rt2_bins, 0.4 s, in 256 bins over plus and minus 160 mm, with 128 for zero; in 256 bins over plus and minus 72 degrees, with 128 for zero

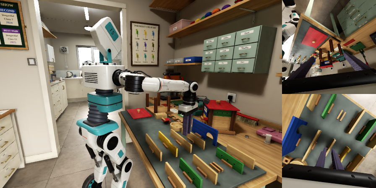R 110 -640 889, 1 1 -100, -99 17 -1, 22. L 478 137 1095, 17 -71 -68, 97 23 0, 128. Base. Camera -559 -839 1240, 77 60 -20, 62 -79 0

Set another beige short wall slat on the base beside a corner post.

0 61 65 125 128 128 103 212 128 128 128 128 128 128 0 128 128 128
